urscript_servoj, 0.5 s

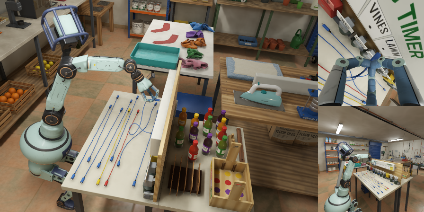R joints -15 2 77 -19 52 84, 615 83 228, 62 -5 -78, 32 -89 32, 0, tips 0 -9 133, 5 3 130, -7 6 134. Torso joints 30. Base. Camera 792 -1214 1165, -9 79 -60, 98 17 8
servoj([-0.2549, 0.0337, 1.3390, -0.3271, 0.9020, 1.4719])
rq_move(255)
set_thumb([0.000, -0.009, 0.133])
set_index([0.005, 0.003, 0.130])
set_middle([-0.007, 0.006, 0.134])
set_torso([0.030])
set_base([0.000, 0.000, 0.0000])

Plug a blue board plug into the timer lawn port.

servoj([-0.2392, 0.1283, 1.1800, -0.2845, 1.0043, 1.4245])
set_thumb([0.000, 0.005, 0.123])
set_index([-0.007, -0.004, 0.120])
set_middle([0.010, -0.005, 0.117])
set_base([0.000, 0.000, 0.0001])
